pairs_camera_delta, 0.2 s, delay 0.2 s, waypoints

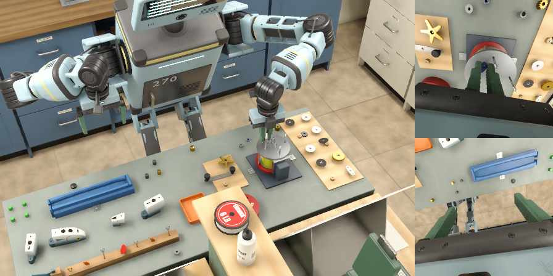R -316 -42 1649, 1 71 71, -93 27 -26, 110. L 198 -5 1841, 2 70 71, 96 -21 18, 12. Base. Camera 1424, -2 -70 -71

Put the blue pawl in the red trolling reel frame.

R: position x=+0 y=-1 z=+0 | L: position x=+0 y=+7 z=+7 rotation rx=-0.1 ry=+0.0 rz=+0.0 grip=-12 | base forward=-1 left=+0 turn_left=+0.0
